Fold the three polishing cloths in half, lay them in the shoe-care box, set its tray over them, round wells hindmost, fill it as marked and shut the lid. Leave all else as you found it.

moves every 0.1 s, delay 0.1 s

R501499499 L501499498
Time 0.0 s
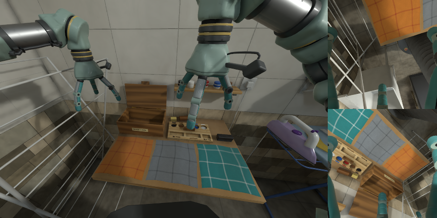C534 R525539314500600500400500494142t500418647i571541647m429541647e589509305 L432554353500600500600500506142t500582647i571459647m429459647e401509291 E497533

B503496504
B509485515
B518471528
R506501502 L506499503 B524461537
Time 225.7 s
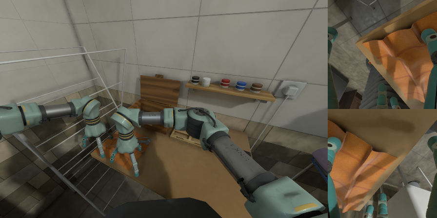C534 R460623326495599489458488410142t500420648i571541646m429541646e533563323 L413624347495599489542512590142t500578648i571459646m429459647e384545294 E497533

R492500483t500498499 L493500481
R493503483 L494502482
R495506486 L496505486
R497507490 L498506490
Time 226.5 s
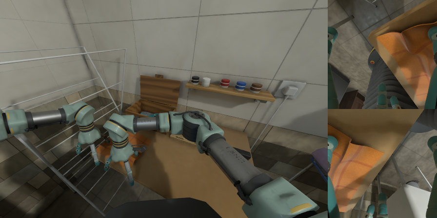C534 R456627319495599489458488410142t500418647i571541646m429541646e530566322 L410627340495599489542512590142t500582647i571459646m429459647e379547289 E497533

L501499499
R501499499
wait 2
R501500499 L501500499
R501501499 L501501499
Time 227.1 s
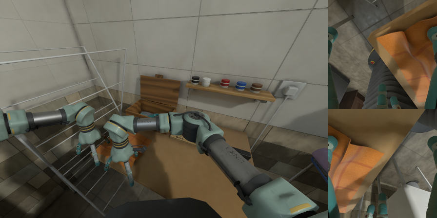C534 R456627319495599489458488410142t500418647i571541646m429541646e530566322 L410628340495599489542512590142t500582646i571459646m429459647e379547289 E497533

R501502499
R501503499 L500501498
hold
R501502499 L501502499
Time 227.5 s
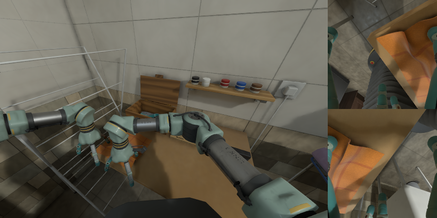C534 R456628319495599490458489410142t500418646i571541646m429541646e529566323 L410628341495599490542511590142t500583646i571459646m429459647e379547289 E497533

hold
R502502500 L502502501t500498501
R502502501 L502502501
R502502502 L502502502
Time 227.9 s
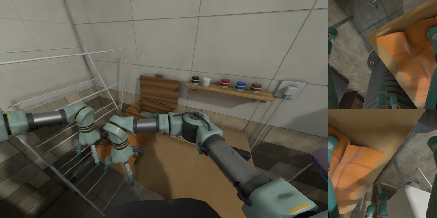C534 R456628320495599491458489410142t500418646i571541646m429541646e529566323 L410628341495599490542511590142t500581647i571459646m429459647e379547289 E497533

R503502503 L502502502
L502502502t500501500
R503502503 L502502502
R503503503t500498500 L502503502t500503499
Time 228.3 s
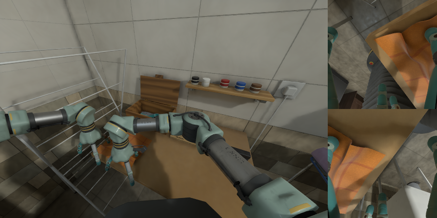C533 R457628321495599491458490410142t500420647i571541646m429541646e529566323 L411628342496599491542510590142t500578648i571459646m429459647e380547290 E497533

R503503503t500497499 L502503502t500505498
R503503504t500496499 L502503503t500506498
R503503504 L503502503t500507498
R503503504t500494498 L503502504t500508497
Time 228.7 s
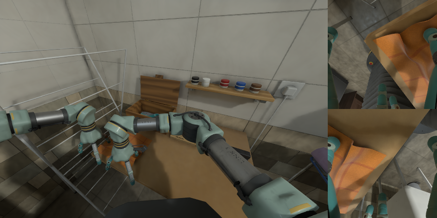C533 R457628322495599491458490410142t500421648i571541646m429541646e530566324 L411628343496599491542510590142t500578648i571459646m429459647e380548291 E497533

R504503504 L503503503t500509497
R504503504t500492497 L502502503
R504503504 L502502502
R504503504t500492497 L502502503t500506497
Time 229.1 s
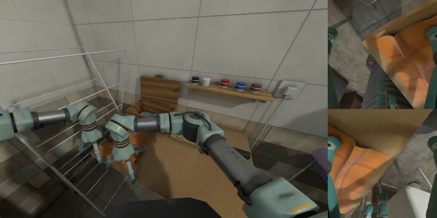C533 R457628322495599491458490410142t500420647i571541646m429541646e530566323 L411628344495599490542511590142t500582647i571459646m429459647e381548292 E497533

R504503504 L503503503
R504503504t500493497 L503502503
R504503504 L503502502
R504503504 L503502502t500504499
